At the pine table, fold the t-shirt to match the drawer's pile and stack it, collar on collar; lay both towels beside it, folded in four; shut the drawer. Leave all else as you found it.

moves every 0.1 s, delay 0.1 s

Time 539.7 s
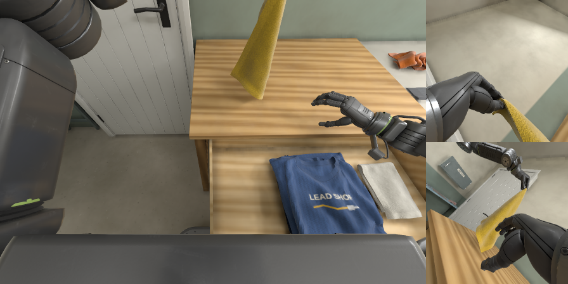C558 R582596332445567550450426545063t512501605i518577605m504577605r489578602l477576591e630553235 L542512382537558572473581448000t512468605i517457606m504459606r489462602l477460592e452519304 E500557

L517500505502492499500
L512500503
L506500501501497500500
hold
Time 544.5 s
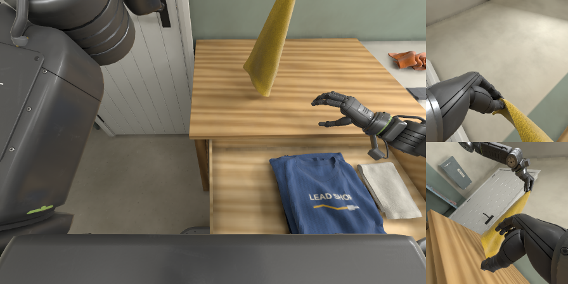C558 R582596332445567550450426545063t512501605i518577605m504577605r489578602l477576591e629553235 L548512384530558576476582447000t512468605i517457606m504459606r489462602l477460592e463520303 E500557

L497498496503500512500e502499499
L497498496503500512500
L497498497503500512500
L497498496503501512500
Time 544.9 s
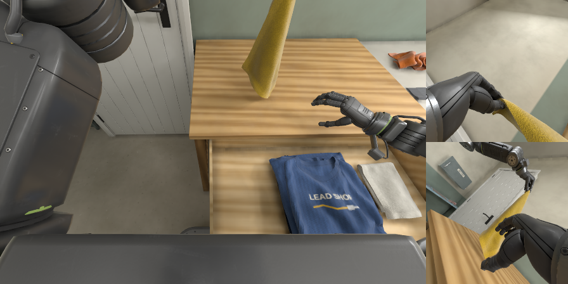C558 R582596332445567550450426545063t512501605i518577605m504577605r489578602l477576591e629553235 L547512384522558578465580450000t512467605i517457606m504459606r489462602l477460592e463519302 E500557

L497498496503501512500
L497498496503501512500
L497498496504500512500
L497499496504500512500e503501500
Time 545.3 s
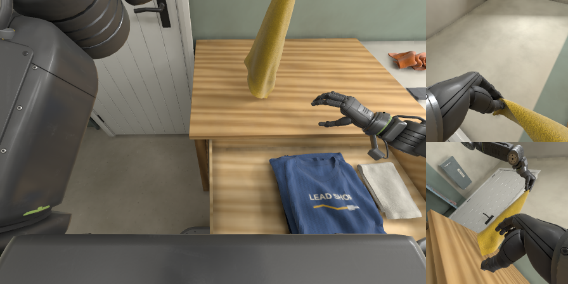C558 R582596332445567550450426545063t512501605i518577605m504577605r489578602l477576591e629553235 L546511383515558580454576454000t512467605i517457606m504459606r489462602l477460592e463517301 E500557

L497499496503500512500e503502500
L497498497503500512500
L497498497503500512500
L497498496503501512500
